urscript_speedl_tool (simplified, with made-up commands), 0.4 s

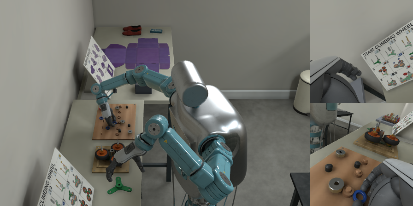R -224 1441 1834, 42 91 0, -1 0 -100, 11, tips 18 27 106, 18 63 108, 7 44 74. L -95 1015 1016, 0 100 0, 96 0 29, 96, tips 15 12 123, 21 -106 124, 4 -106 125. Base. Camera 1437, 0 58 82, 100 0 0

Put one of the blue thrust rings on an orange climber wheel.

right: speedl(in_tool([0.004, 0.001, -0.010, 0.00, 0.00, 0.00]), a=5)
right: rq_move(238)
right: set_thumb([0.000, 0.006, -0.002])
right: set_index([0.002, -0.003, -0.002])
right: set_middle([0.000, 0.000, -0.008])
left: speedl(in_tool([0.000, 0.000, 0.000, 0.00, 0.00, 0.00]), a=5)
left: rq_move(0)
left: set_thumb([0.000, 0.000, 0.000])
left: set_index([0.000, 0.000, 0.000])
left: set_middle([0.000, 0.000, 0.000])
set_base([0.000, 0.000, 0.000])
